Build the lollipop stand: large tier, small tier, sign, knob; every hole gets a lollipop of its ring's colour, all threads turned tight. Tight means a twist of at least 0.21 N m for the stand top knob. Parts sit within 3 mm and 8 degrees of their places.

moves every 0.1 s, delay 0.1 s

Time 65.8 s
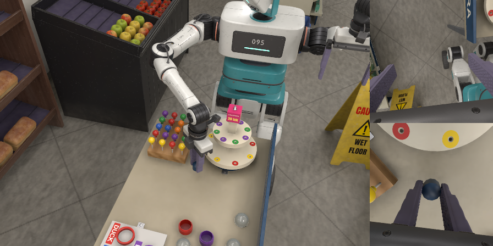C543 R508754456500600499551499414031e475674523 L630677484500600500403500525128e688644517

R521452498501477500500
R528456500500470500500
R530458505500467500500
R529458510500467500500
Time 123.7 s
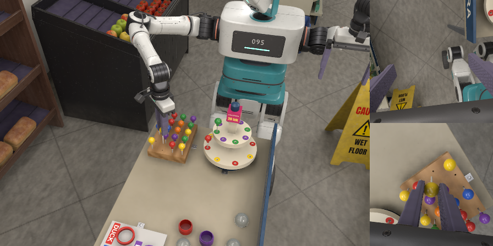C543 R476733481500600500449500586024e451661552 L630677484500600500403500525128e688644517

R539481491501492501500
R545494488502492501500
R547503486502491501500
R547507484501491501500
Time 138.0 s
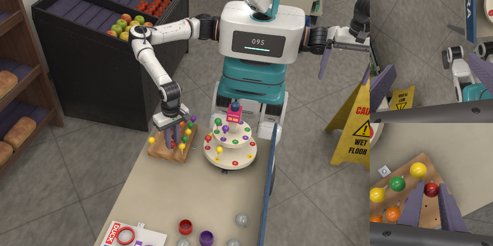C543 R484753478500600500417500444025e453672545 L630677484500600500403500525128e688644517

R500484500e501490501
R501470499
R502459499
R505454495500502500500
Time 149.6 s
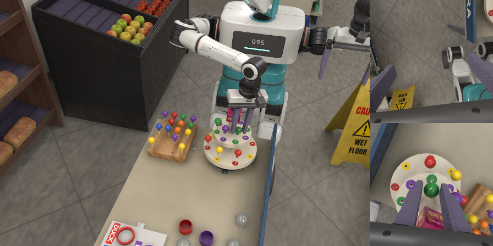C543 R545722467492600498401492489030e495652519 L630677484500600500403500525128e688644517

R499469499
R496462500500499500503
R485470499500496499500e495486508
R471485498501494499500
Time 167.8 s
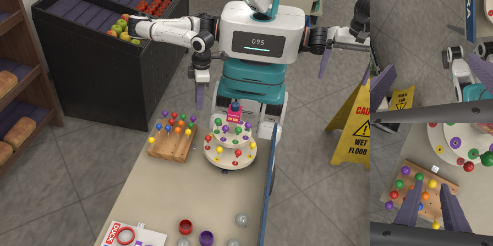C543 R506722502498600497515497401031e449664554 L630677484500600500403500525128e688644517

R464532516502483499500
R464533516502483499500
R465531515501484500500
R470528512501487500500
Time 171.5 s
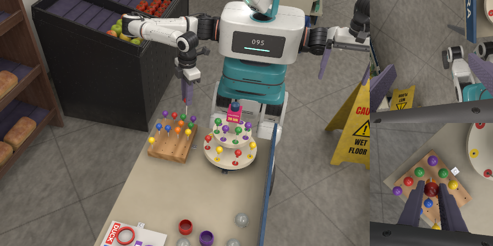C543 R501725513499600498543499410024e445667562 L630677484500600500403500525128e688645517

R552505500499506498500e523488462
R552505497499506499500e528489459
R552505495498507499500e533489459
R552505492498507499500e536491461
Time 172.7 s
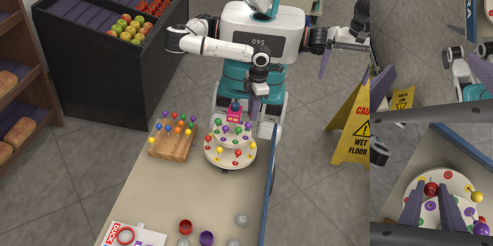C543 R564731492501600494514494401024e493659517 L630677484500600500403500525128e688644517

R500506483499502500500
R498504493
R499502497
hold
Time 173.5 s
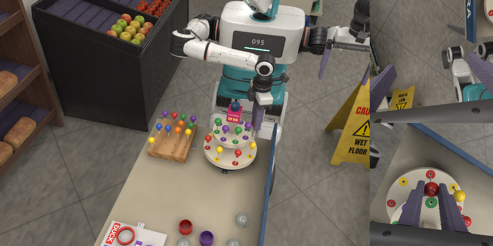C543 R565734485501600492512492401024e494661516 L630677484500600500403500525128e688644517

R500515501
R500515501
R500513500
R500511499
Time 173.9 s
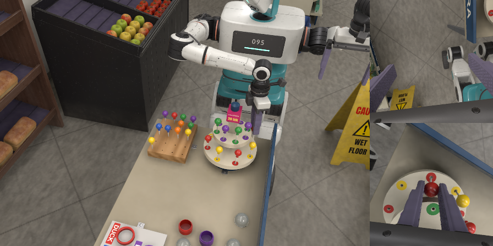C543 R565740486502600491512491401025e493664516 L630677484500600500403500525128e688644517

R500508500
R500505500499500500510
R500502500500500500508
hold
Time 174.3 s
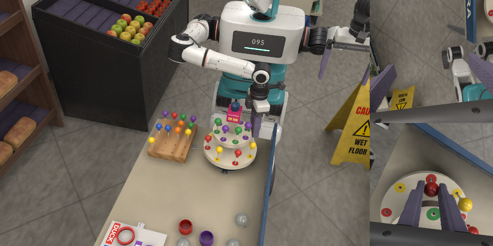C543 R565743485502600490512490401024e493666516 L630677484500600500403500525128e688644517

hold
hold
hold
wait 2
R500494500
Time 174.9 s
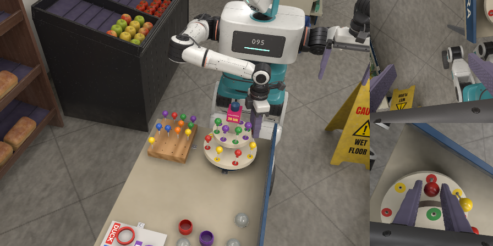C543 R565743485502600491512491401032e493666516 L630677484500600500403500525128e688644517

R500485500
R500472500e499482505
R499463503500499500500
R495465511500498500500
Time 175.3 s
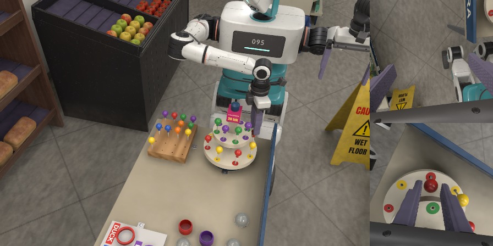C543 R565734486502600491512490401032e492659518 L630677484500600500403500525128e688644517

R489475520501496501500
R477490527502493501500
R466502528502492501500
R458508524502492501500
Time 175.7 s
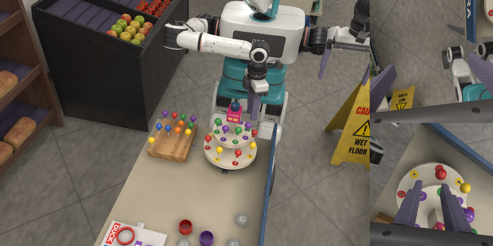C543 R557725495502600492520491402032e481657523 L630677484500600500403500525128e688644517

R453509519503491501500
R451510514503491502500
R451510510503492502500
R452511508503492501500e466512531
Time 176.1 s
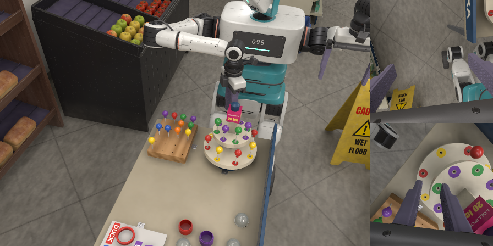C543 R536729502502600495533495406032e463662535 L630677484500600500403500525128e688644517

R452514507502492501500e469512533
R453518506502492501500e474515531
R456521505502492501500e478516529
R460521503502493501500e483513526
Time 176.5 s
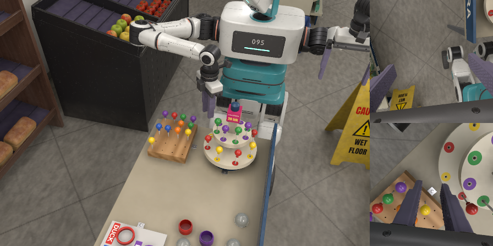C543 R515736505502600498544498410032e450669550 L630677484500600500403500525128e688644517

R466520502501494501500
R479517501
R492513501500499501500
R498507500
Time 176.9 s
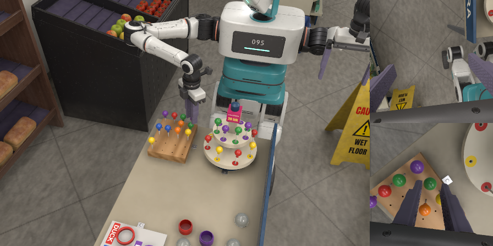C543 R503745506501600500551499414032e446673556 L630677484500600500403500525128e688645517

hold
hold
hold
R501507500
R501514500
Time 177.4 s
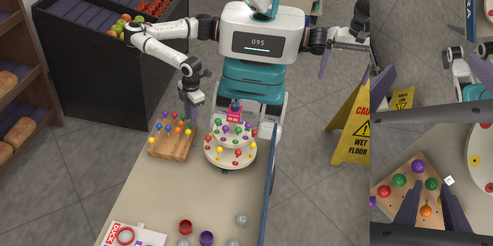C543 R503746506500600500551499414032e446674556 L630677484500600500403500525128e688645517

R501516500
R500513500
R500508500
hold
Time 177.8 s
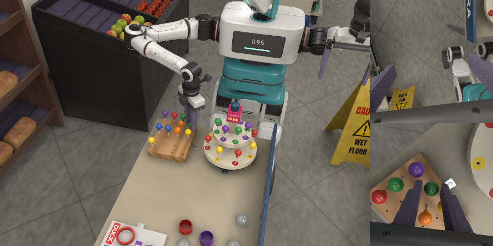C543 R503752506500600500551500414032e446676555 L630677484500600500403500525128e688645517

hold
R500500500500500500488
hold
hold
hold
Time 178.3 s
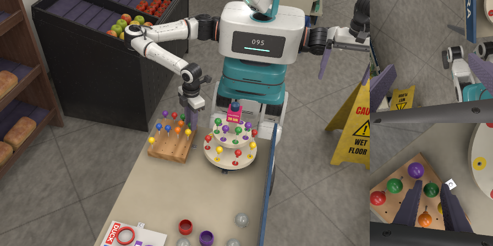C543 R503753506500600500551500414025e446676555 L630677484500600500403500525128e688645517

hold
hold
R500492500
R500482500
R500468500
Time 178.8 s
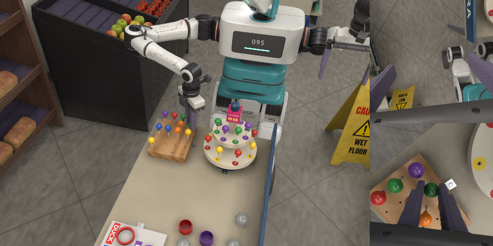C543 R503751506500600500551500414024e446676555 L630677484500600500403500525128e688645517

R502457500
R513454501500502500500e508477492
R526457501500505500500
R538465501499507500500
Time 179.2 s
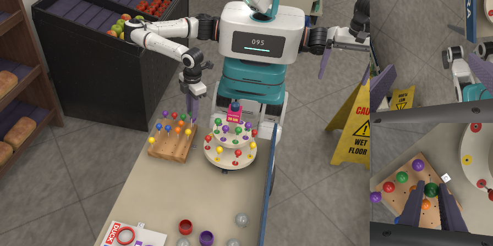C543 R507732506500600499549499413024e449666553 L630677484500600500403500525128e688644517

R546473500499508500500
R549476499499509500500
R550478496499509499500e532476471
R550480492498509498500e536476473
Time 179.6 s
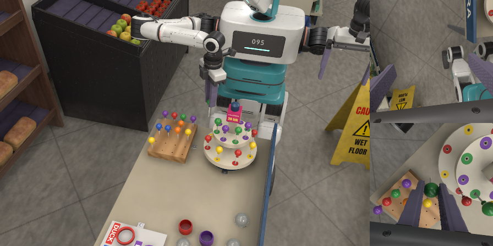C543 R527719506499600497537498407024e462655539 L630677484500600500403500525128e688644517

R549483487498510499500
R547488479498510499500
R543493471498510498500
R533494464497510498500
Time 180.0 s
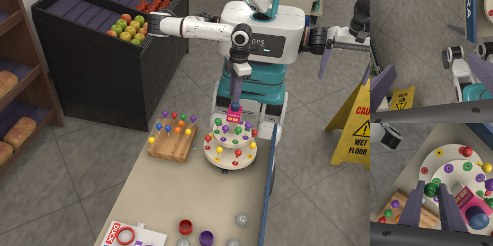C543 R549712499500600495522496403024e481649527 L630677484500600500403500525128e688644517

R521496461497508499500
R509500470498505499500
R502504483499503499500
R499503492
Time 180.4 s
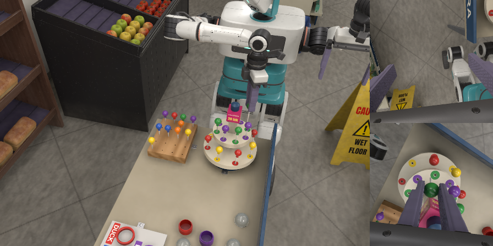C543 R557711485501600493512493401024e490649523 L630677484500600500403500525128e688644517

hold
hold
hold
R499506501498500499500
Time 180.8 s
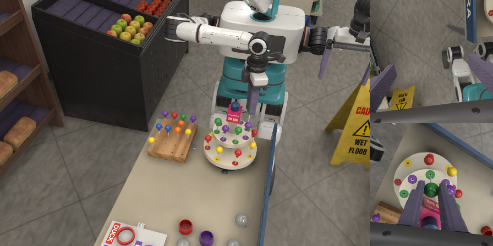C543 R557712484501600493511493401024e489650522 L630677484500600500403500525128e688644517

R499512501497500497500
R499515501
R500516500e498504499
R500514500
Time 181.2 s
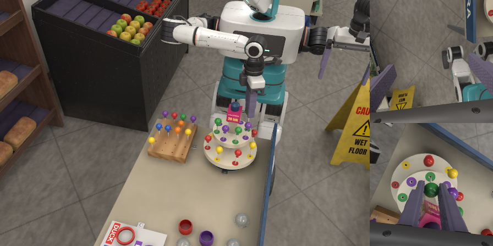C543 R557718484504599490511490401024e486652523 L630677484500600500403500525128e688644517

R500510500
R500508500
R500505500500500500510
R500502500500500500506
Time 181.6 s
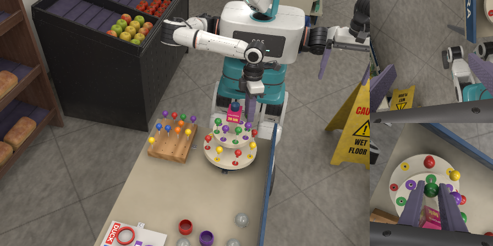C543 R557722484504599490511490401024e486653522 L630677484500600500403500525128e688644517

hold
hold
hold
hold
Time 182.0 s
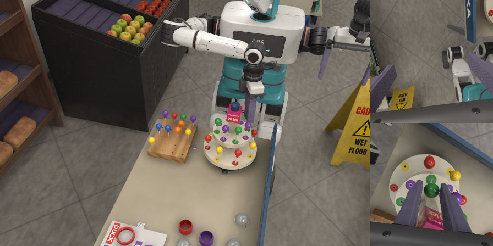C543 R557722484504599490511490401030e486653522 L630677484500600500403500525128e688644517

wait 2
R500493500
R500484500
R499471500
R497460500
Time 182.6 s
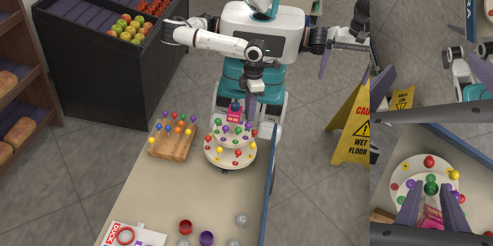C543 R557717484504599490511490401030e487651523 L630677484500600500403500525128e688644517

R490455499501499501500
R480458499501497501503
R467471500501495501500
R456486500501495501500
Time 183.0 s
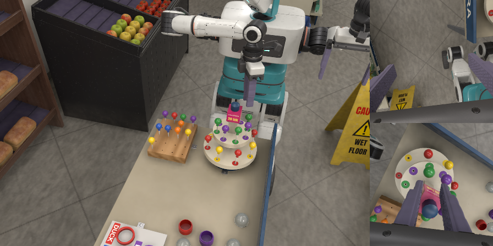C543 R550698484503600491514491401030e483645528 L630677484500600500403500525128e688644517

R451500499501494501500e469507517
R451512499502494501500e469511517
R453520500502494501500
R455525500501494501500
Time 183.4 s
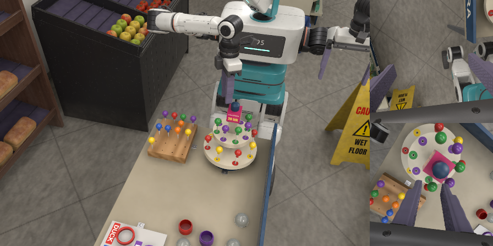C543 R529700484503600493523493403033e468651535 L630677484500600500403500525128e688644517

R457528500501495502500
R457529500501495502500
R457529500501495501500
R457528500502495501500
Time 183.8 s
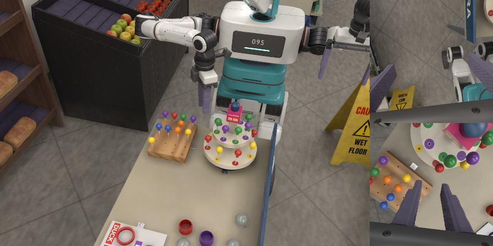C543 R509712483502600495531494405033e457660543 L630677484500600500403500525128e688644517

R458528500502494501500
R458528500501494501500
R457528500501495501500e487512517
R457529500501495501500
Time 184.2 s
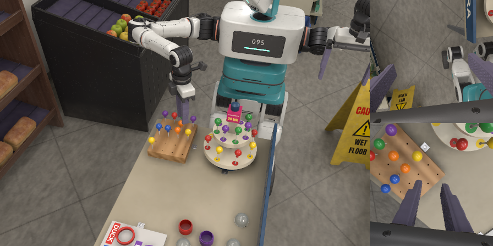C543 R490725483502600497540497408033e450667550 L630677484500600500403500525128e688644517

R457528501501495501500
R458528502501495501500
R462526501501495501500
R467524502501496501500
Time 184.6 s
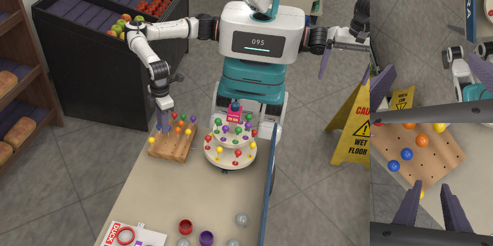C543 R471738484501600499547499412033e447673556 L630677484500600500403500525128e688644517

R479520501500498501500
R491515501500499501500
R498507500
hold
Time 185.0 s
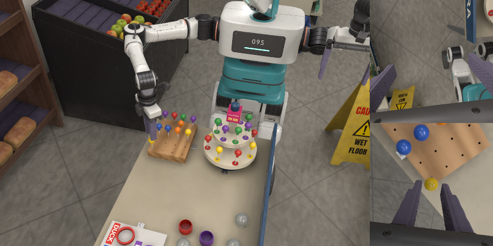C543 R463746484500600500550500413033e446676557 L630677484500600500403500525128e688644517

hold
R501507500
R500514499
R500515500
